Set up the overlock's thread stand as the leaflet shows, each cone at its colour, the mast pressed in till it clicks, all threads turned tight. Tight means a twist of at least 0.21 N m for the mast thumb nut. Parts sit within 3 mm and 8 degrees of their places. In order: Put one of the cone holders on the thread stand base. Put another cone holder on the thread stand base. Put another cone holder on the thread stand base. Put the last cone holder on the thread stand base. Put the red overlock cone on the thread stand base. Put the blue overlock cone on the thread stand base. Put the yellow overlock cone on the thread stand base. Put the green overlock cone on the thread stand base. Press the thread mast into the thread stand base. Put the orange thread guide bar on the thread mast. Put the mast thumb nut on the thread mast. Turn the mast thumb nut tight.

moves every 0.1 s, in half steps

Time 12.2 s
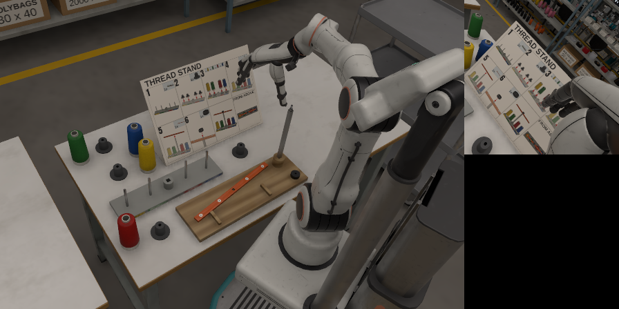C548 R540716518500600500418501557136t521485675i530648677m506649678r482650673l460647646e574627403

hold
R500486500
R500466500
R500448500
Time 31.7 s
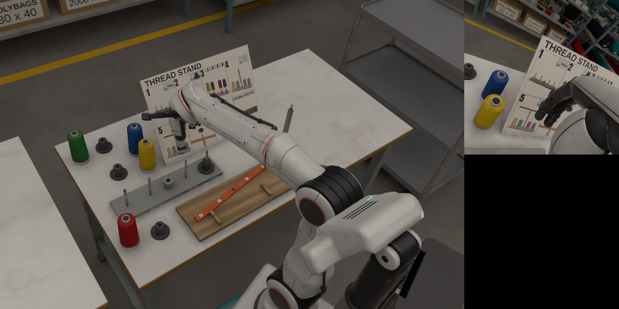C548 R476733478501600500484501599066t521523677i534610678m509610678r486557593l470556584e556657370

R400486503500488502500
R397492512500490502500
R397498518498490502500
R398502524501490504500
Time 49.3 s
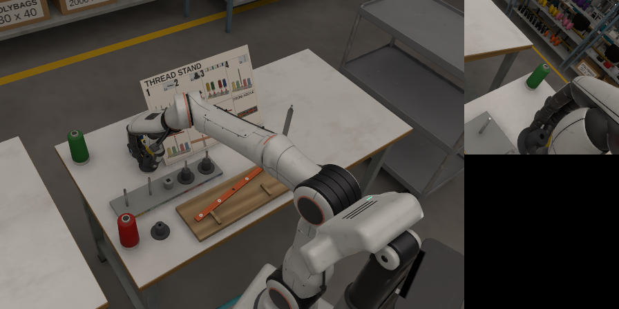C548 R456739460499600500418500558021t521541677i534584679m509583678r486561579l469559572e556657370

R505528475498500500500
R505530475
R504524483498500500500
R503520492
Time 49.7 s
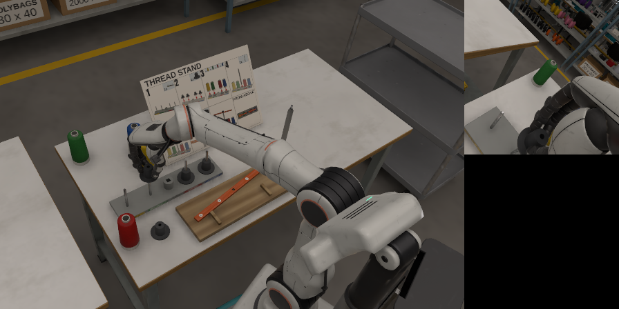C548 R456745455499600499418500558021t521541677i534584679m509583678r486561579l469559572e557657369

R501518496
R502520500500500502500
R502524500
R504538499
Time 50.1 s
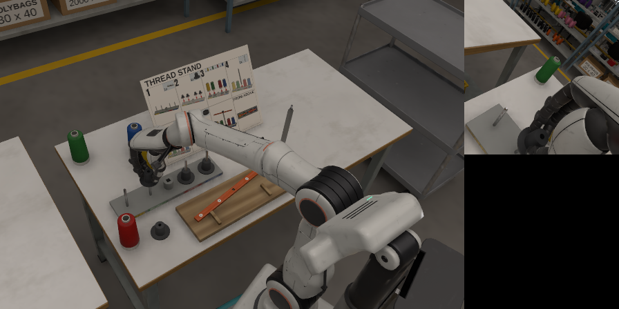C548 R456751455499600499418500557021t521541677i534584679m509583678r486561579l469559572e557657369

R504550499
R504558499
R504558499
R504548499
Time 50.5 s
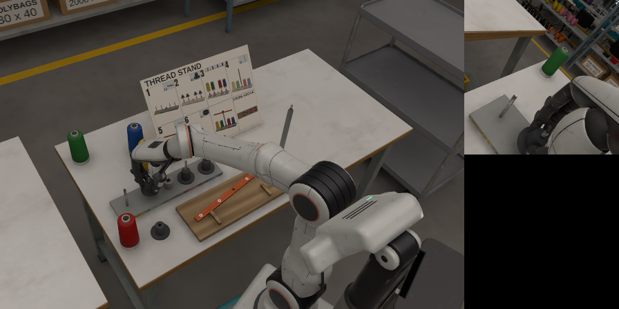C548 R456762455499600498418500557021t522542677i534584679m509583678r486561579l469559572e554658372

R504538499500502500500
R504528499
R506522499
R506512499
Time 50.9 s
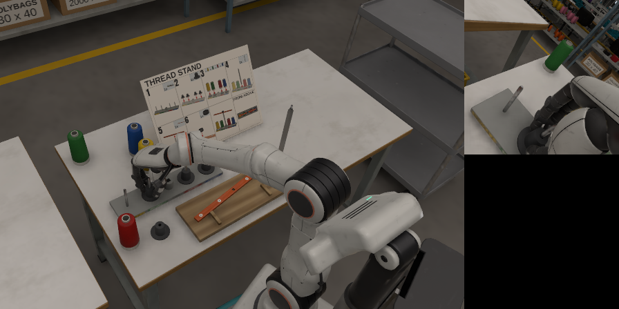C548 R456769455498600498418500558020t522542677i534585679m509583678r486561579l469559572e552658374

R504504499t500515496i498489496m500494498
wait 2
R504502499t500508498i499494498m500497498
Rt501500500i500500501m500499500
Rt500499500i500501500m500501500
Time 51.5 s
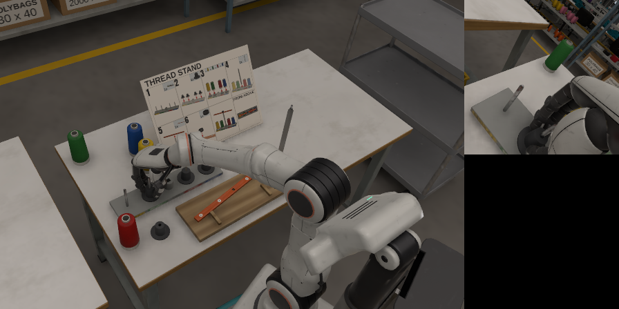C548 R457769455498600499418499558023t523541677i535586679m509585678r486561579l469559572e552658374

Rt500498500i499501500m500501500
Rt500498500i499502500m500502500
R502496500t500497500i500502500m500503500
R502476500t500493500i500510499m500512500r500497504l501497503
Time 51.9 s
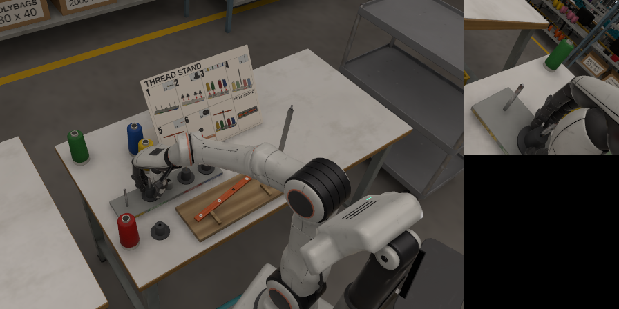C548 R457769455499600498418500558029t522538677i534589679m509588678r486561580l469559572e552658374

R500452500t499489500i500516498m500516499r500496505l501496505
R500430500t499485500i499518499m500517500r500498508l501498507
R500420500t499487500i500513500m500513500r500499506l500499505
R502416498t500494500i500506500
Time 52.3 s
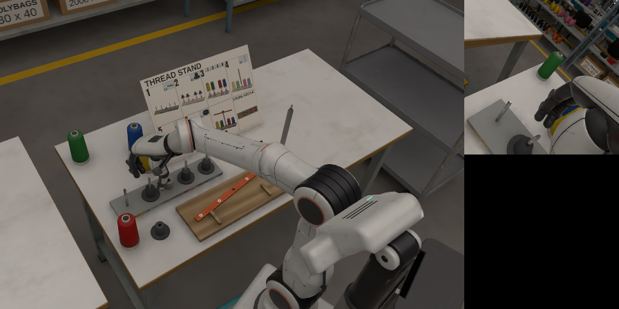C548 R457755455498600499419499558063t521523677i534608678m509607678r486558588l469556580e556657370

R503418492500504500500t500499500r500500503l500500502
R510434472500516498500t500501500r500500503l501500502
R518452451498528498500r500500503l501500502
R522470437498536498500r500500503l501500503
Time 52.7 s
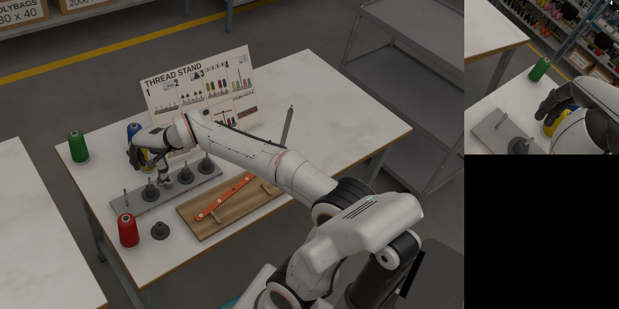C548 R460740447498600499429500570067t521522677i534610678m509610678r486557592l470555583e564658363

R525488432500538498500
R525500432499540496500
R523514434497542496500
R524530436497546496500
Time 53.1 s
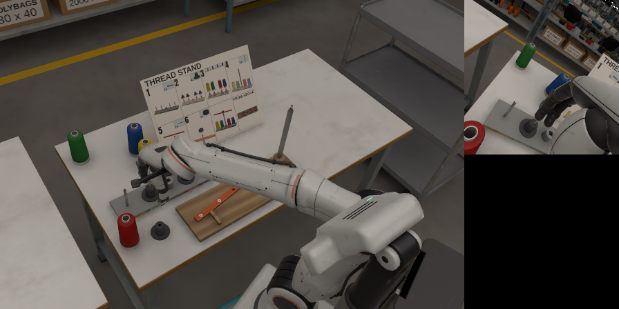C548 R464740435498600500452499588067t521522677i534610678m509610678r486557594l470555585e575660358

R521548445499546496500
R516564455499546494500
R514562468497538494500
R511550476497528496500
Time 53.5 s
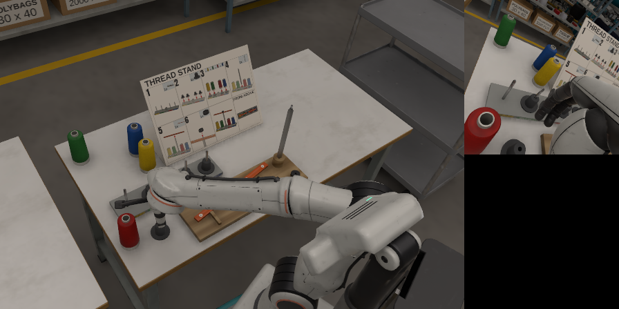C548 R468753424499600501487499599067t521522677i534610678m509610678r486557594l470555585e574659363

R506530485497518496500
hold
hold
hold
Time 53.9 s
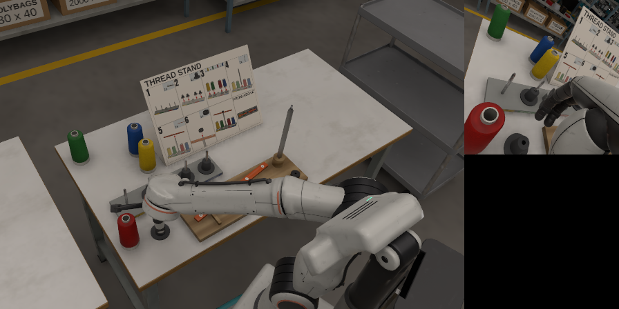C548 R469755423500600500492500600067t521522677i534610678m509610678r486557594l470555585e571658364

R498522502t500504500i500496500m500496500
R494546503t500506500i500495500m500495500
R494560503i500495500m500495500
R498560500t500505500i500495500m500495500
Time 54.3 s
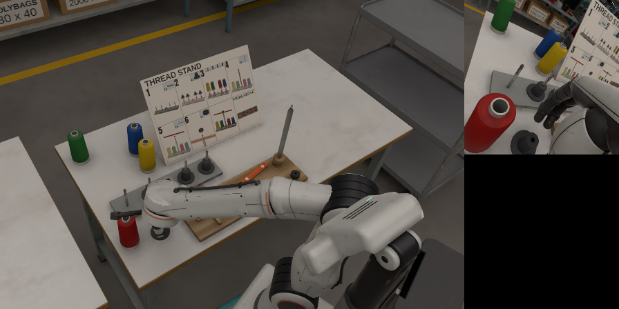C548 R467765424501600500492500600056t521528677i534605678m509605678r486557594l470555585e566658366

R502552500500500502500t500504500i500495500m500495500
R502538500t500505500i500495500m500495500
R502520500t500505500i500495500m500495500
Rt500505500i500496500m500495500
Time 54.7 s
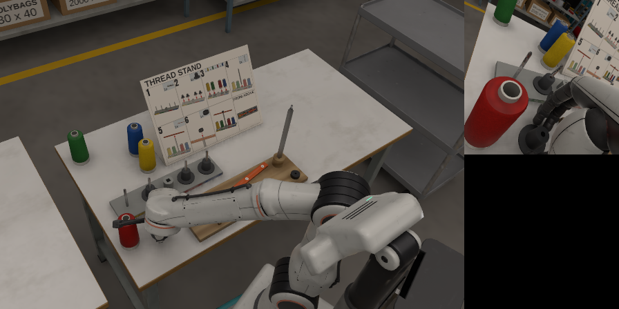C548 R467773423500600500492500600043t521534677i534598678m509598678r486557594l470555585e562657367

Rt500505500i500495500m500495500
Rt500505500i500495500m500495500
Rt500505500i500495500m500495500
Rt500506500i500495500m500495500
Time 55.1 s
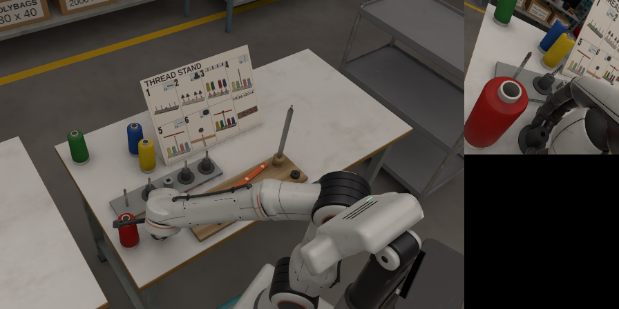C548 R467773423500600500492500600030t521540677i534592678m509591678r486557594l470555585e562657367

Rt500506500i500495500m500495500
Rt500505500i500495500m500495500
Rt500501500i499500500m500495500
Rt500505498i499498499m500498499
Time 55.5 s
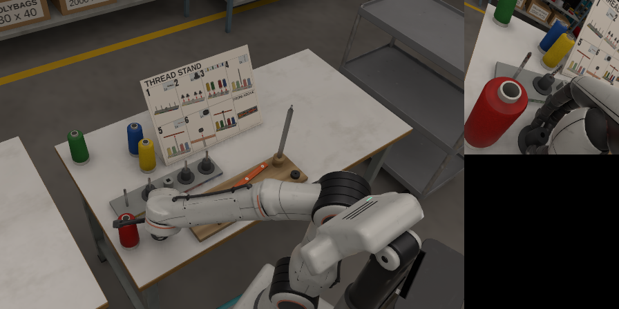C548 R467772423500600500492500600024t521542677i533589678m509587679r486557594l470555585e562657367

Rt501511497i499496499m500497498r500500497l500500498
Rt501513497i500494499m500496498r500500496l501500496
Rr500500496l501501496
Ri499494498r500500496l501501496
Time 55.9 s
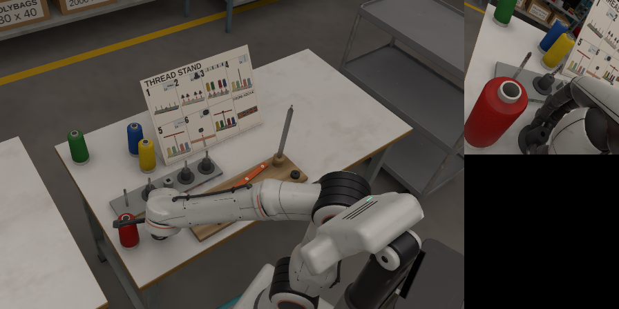C548 R467772423500600500492500600022t522545677i534588678m509587678r486557589l470556580e562657367

Rm499495498r500500496l501501496
Rr500501496
Rr500501496l500501497
hold
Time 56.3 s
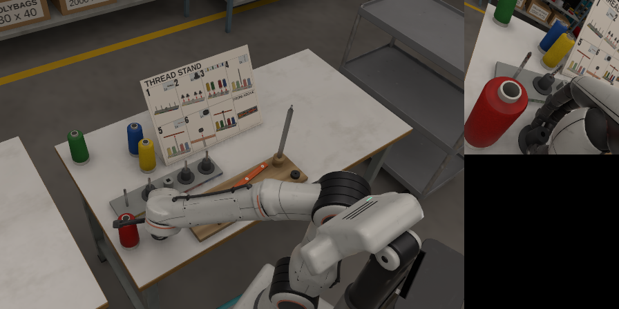C548 R467773423500600500492500600022t521545677i534588678m508587678r486558584l470557576e562657367

R500496500t501512497m500495498r499501496l500501497
R500476500500498500500i499494498l500501497
R498452502500496500500t501513496i499493498r499501497
R493428507500486500500r500502498l500501499
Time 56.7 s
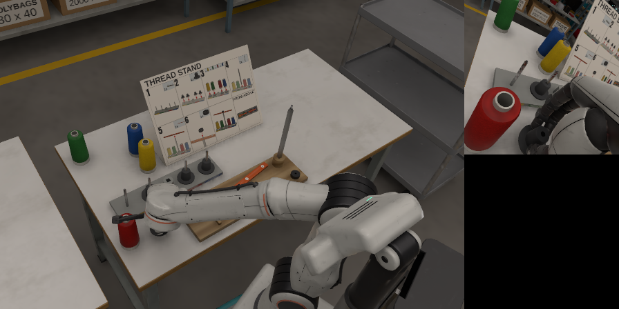C548 R467767424500600500490500600021t521545677i534588678m509587678r486559581l469559573e565658366

R486416514500472500500t501514496m500494497l500501499
R478408519500460500500i499492498m500493497r500502499
R473410524500450500500t501515496
R464424531500446502500
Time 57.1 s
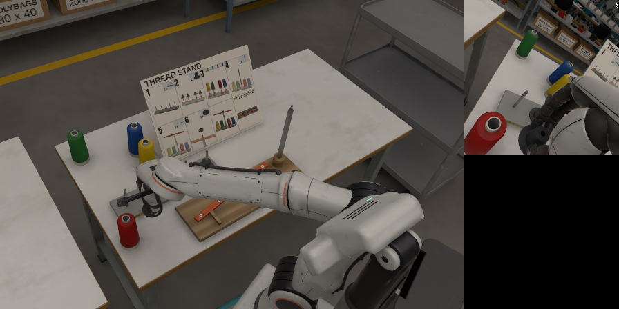C548 R462746428501600500457501590021t521545676i534588678m509587678r486561579l469560572e573659362

R457438538500448502500
R450460545500450502500
R442480550501452504500
R439494555501454504500
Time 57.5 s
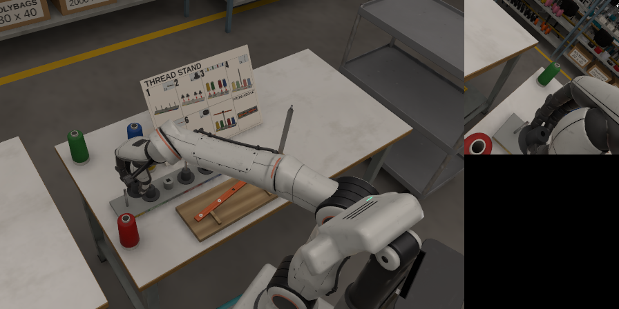C548 R450739438502600499426502567021t521545676i534588678m509587678r486561579l469560572e565658364

R441498554501456504500
R446500550501462504500
R457502540501470504500
R473502526501480504500
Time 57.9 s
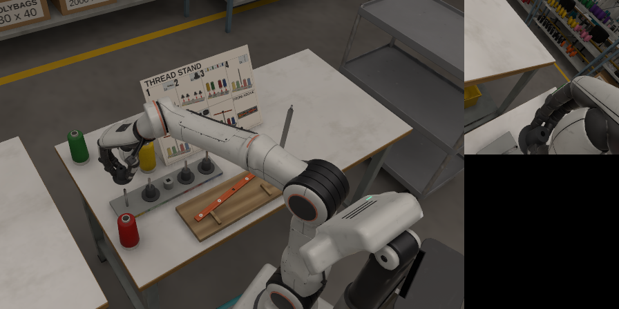C548 R439739448502600500410502544021t521545676i534588678m509587678r486561579l469560572e551658373

R489500510501492504500
hold
hold
hold
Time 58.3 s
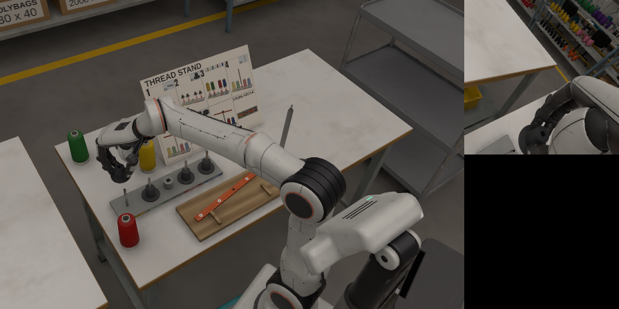C548 R438739448500600500409500542021t521545676i534588678m509587678r486561579l469560572e550658374

hold
R508514487498500502500
R517528474
R517530476498500502500
